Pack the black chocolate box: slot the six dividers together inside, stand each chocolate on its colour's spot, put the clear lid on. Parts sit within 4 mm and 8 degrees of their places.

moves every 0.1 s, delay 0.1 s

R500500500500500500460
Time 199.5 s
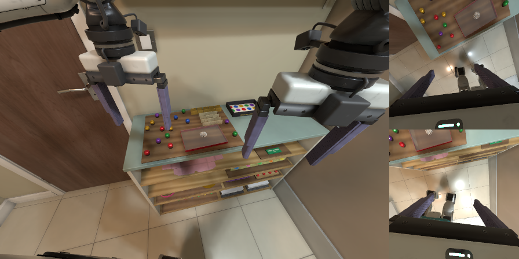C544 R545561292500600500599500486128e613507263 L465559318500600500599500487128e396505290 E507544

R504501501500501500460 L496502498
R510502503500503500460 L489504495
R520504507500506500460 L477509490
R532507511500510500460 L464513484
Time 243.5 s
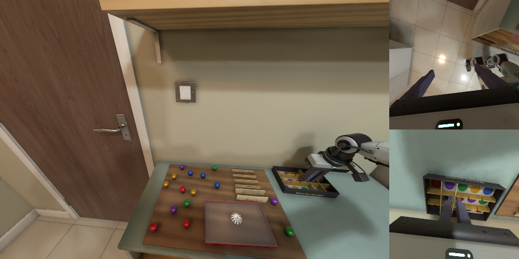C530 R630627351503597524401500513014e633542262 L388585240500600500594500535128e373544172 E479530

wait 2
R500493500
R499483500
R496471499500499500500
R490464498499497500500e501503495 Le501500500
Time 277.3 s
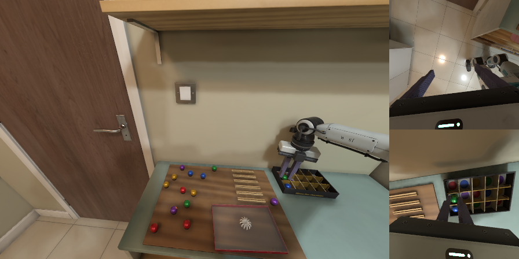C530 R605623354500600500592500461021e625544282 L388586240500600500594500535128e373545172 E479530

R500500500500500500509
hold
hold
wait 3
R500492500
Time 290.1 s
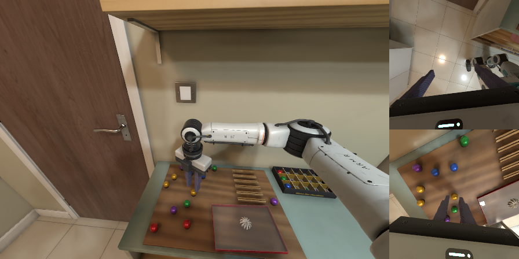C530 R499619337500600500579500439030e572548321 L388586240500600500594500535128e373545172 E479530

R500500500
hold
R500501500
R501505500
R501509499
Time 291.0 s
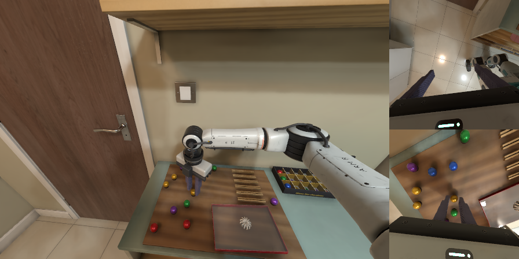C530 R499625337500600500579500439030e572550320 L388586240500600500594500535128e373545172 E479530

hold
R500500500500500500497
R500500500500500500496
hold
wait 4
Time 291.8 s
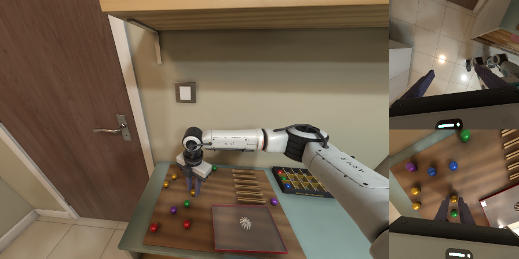C530 R499625337500600500579500439026e572550320 L388586240500600500594500535128e373545172 E479530

R500500500500500500497
hold
R500500500500500500497
hold
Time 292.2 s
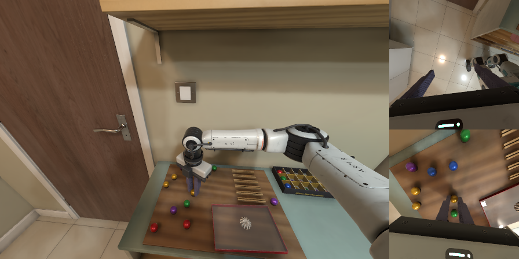C530 R499625337500600500579500439022e572550320 L388586240500600500594500535128e373545172 E479530

hold
R500498500
R500492500
R501483500
R504470501
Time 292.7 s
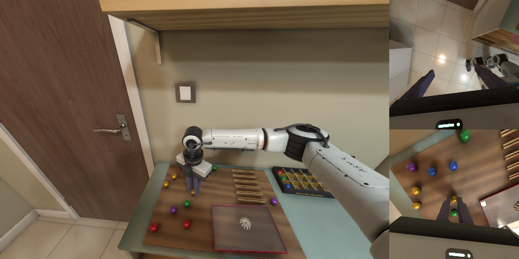C530 R499622337500600500579500439022e572549320 L388586240500600500594500535128e373545172 E479530

R511461501
R528471501
R544486502
R551496503499500500500
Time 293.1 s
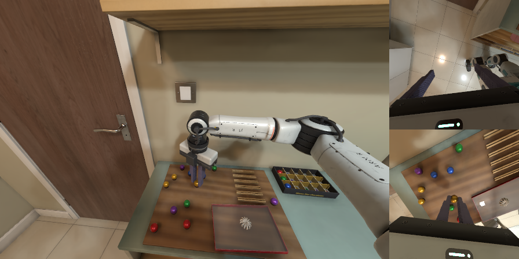C530 R508609337500600501579501439022e584544318 L388586240500600500594500535128e373545172 E479530

R552499503
R552501503
R553500504
R553500504
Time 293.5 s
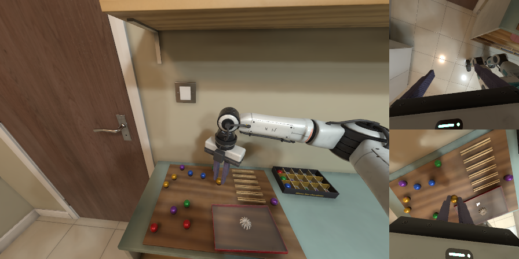C530 R531609339499600500579501439022e603544308 L388586240500600500594500535128e373545172 E479530

R552500503
R552500503
R552500503
R552501503
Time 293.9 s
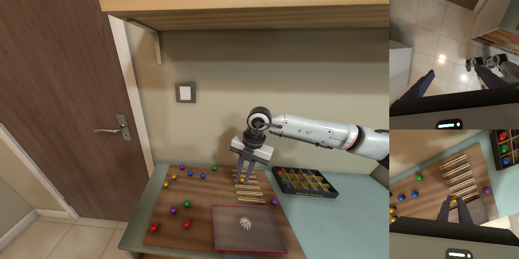C530 R554609340499600500579501439022e617543294 L388586240500600500594500535128e373545172 E479530

R552500503
R552500503
R552500503
R552500503
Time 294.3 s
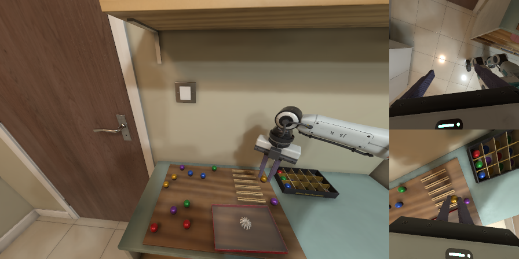C530 R577609341499600500579500439022e626542281 L388586240500600500594500535128e373545172 E479530

R552500504
R553500504
R552501503
R546508503
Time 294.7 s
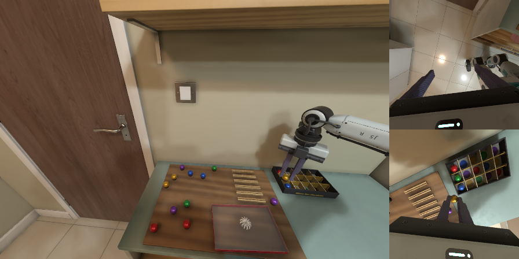C530 R601609342499600500579500439022e630541272 L388586240500600500594500535128e373545172 E479530

R538516503
R522519502
R507517500
R500510500
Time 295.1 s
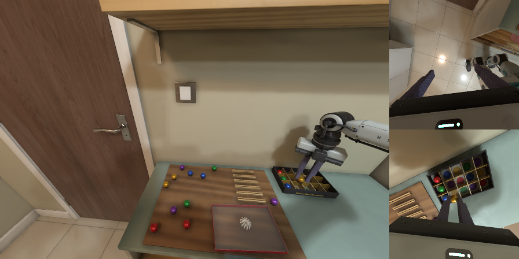C530 R614615343499600499579500439021e630541270 L388586240500600500594500535128e373545172 E479530

hold
hold
hold
R500506499
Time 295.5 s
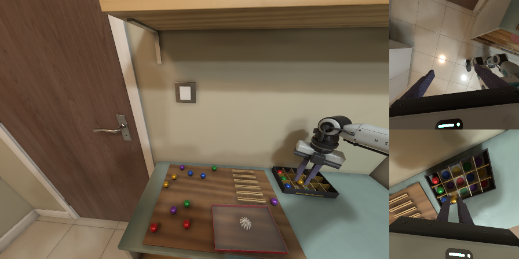C530 R614617343500600500579500439022e630541270 L388586240500600500594500535128e373545172 E479530

R500511499
R501513499
R500512500
R500507500
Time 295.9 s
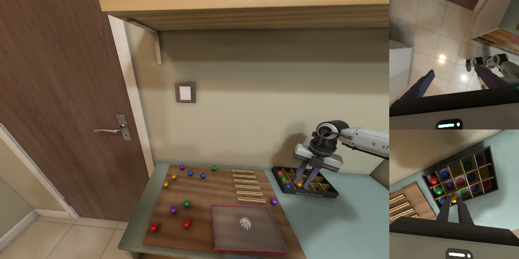C530 R614622343500600500579500439021e630541271 L388586240500600500594500535128e373545172 E479530

R500502500
hold
hold
R500500500500500500508
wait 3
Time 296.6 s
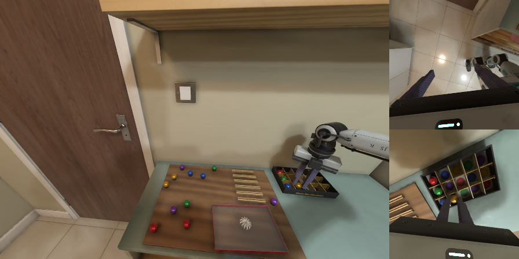C530 R614623343500600500579500439029e630541271 L388586240500600500594500535128e373545172 E479530

hold
hold
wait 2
R500493500
R497486499
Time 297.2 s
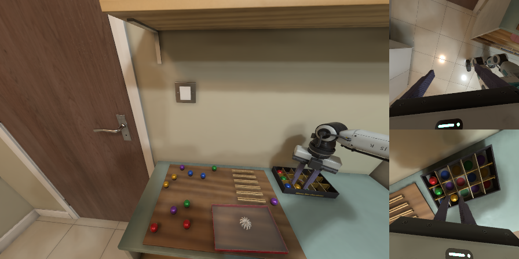C530 R614622343500600500579500439030e630541270 L388586240500600500594500535128e373545172 E479530

R487480494
R476479488
R465487483
R459496480
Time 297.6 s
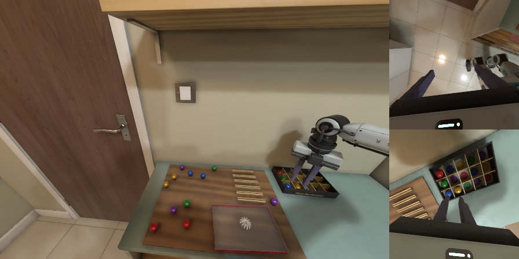C530 R604614338500600500579500439030e631540268 L388586240500600500594500535128e373545172 E479530

R457500479
R457501479
R459505480
R464509483
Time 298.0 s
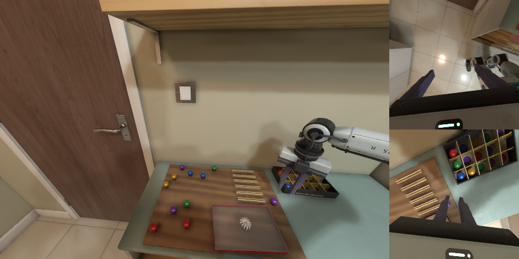C530 R585615329501600500579500439030e631540270 L388586240500600500594500535128e373545172 E479530

R478512490
R492513496
R498509499
hold
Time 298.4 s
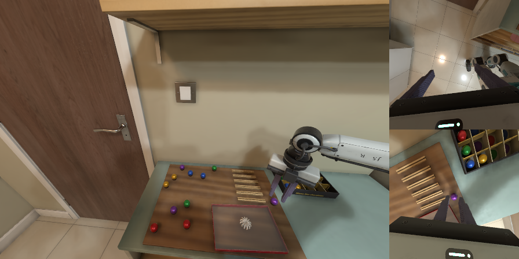C530 R579620326500600500579500439030e630541272 L388586240500600500594500535128e373545172 E479530

hold
hold
R500505500
R500510500
R500512500
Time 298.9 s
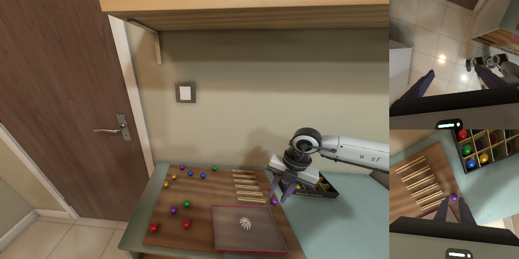C530 R579621326500600500579500439030e630541272 L388586240500600500594500535128e373545172 E479530

R500511500
R500506500
hold
hold
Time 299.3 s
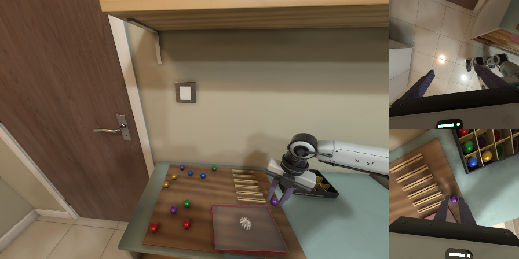C530 R579625326500600500579500439030e630542273 L388586240500600500594500535128e373545172 E479530

R500500500500500500497
hold
hold
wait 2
R500500500500500500497
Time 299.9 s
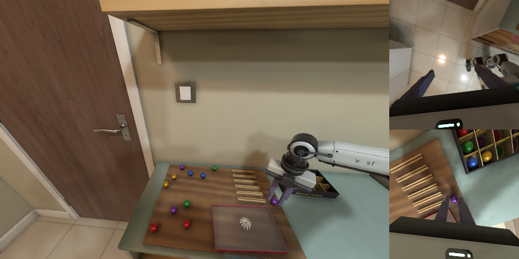C530 R579625326500600500579500439027e630542273 L388586240500600500594500535128e373545172 E479530

hold
R500500500500500500497
hold
hold
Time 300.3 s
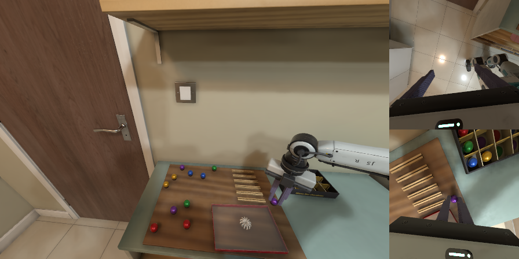C530 R579625326500600500579500439021e630542273 L388586240500600500594500535128e373545172 E479530

R500496500
R500490500
R502479502
R506467505
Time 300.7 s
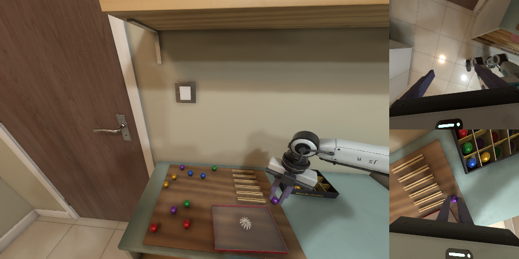C530 R580620327500600500579500439021e630541272 L388586240500600500594500535128e373545172 E479530

R516469511
R529482521
R537494528
R539499530
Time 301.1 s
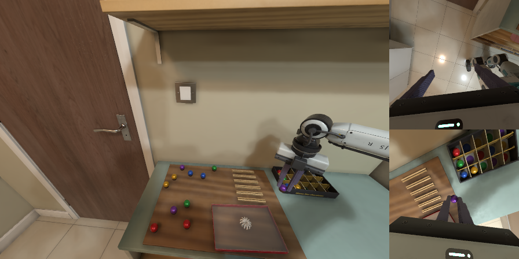C530 R591611335499600500579500439021e630540271 L388586240500600500594500535128e373545172 E479530

R540500529
R540500529
R538503528
R535509526
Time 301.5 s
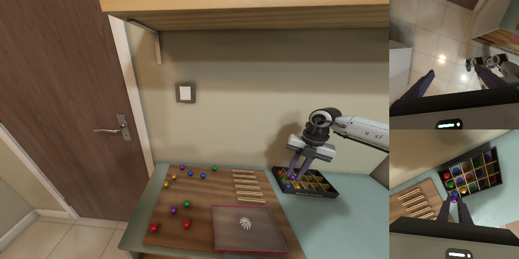C530 R608611347499600499579500439021e629542275 L388586240500600500594500535128e373545172 E479530

R526513520
R513515510
R504512503
R500506501501500499500
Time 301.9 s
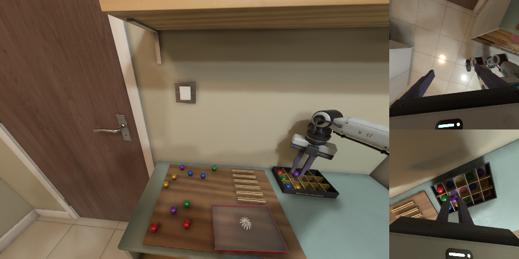C530 R615617352499600499579500439021e627543279 L388586240500600500594500535128e373545172 E479530

hold
hold
hold
R500506500
R500512500
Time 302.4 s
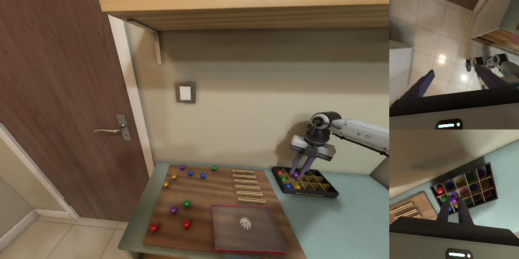C530 R615617353500600500579500439021e627543279 L388586240500600500594500535128e373545172 E479530

R499514500
R499513500
R500508499
hold
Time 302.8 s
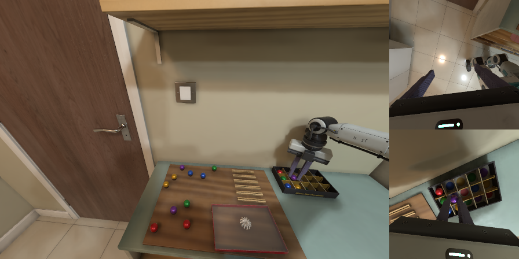C530 R615623352500600500579500439021e627544279 L388586240500600500594500535128e373545172 E479530

hold
hold
R500500501500500500509
hold
R500500500
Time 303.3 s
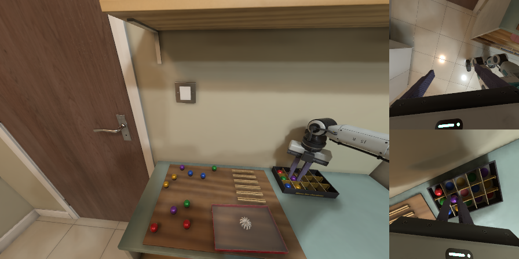C530 R615623353500600500579500439021e627544279 L388586240500600500594500535128e373545172 E479530

hold
hold
hold
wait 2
R500492500
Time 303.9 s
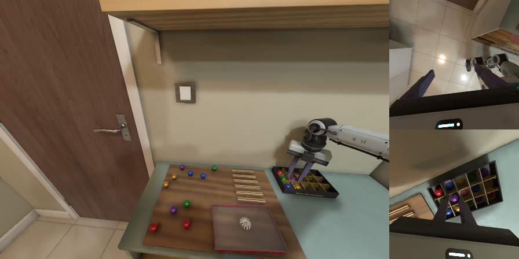C530 R615623352500600500579500439030e627544279 L388586240500600500594500535128e373545172 E479530

R498484500
R489475501501499499500
R478472501501498499500
R464481503502497499500
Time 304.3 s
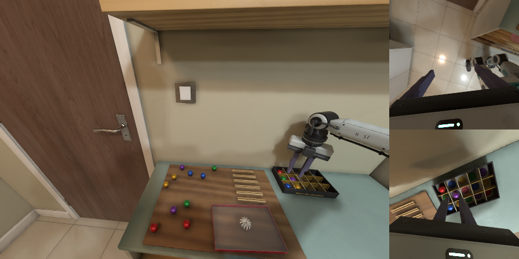C530 R610613353501600501580500440030e627543279 L388586240500600500594500535128e373545172 E479530

R454494504502497498500
R450499503502497498500
R449500503503496498500
R449500504503496499500
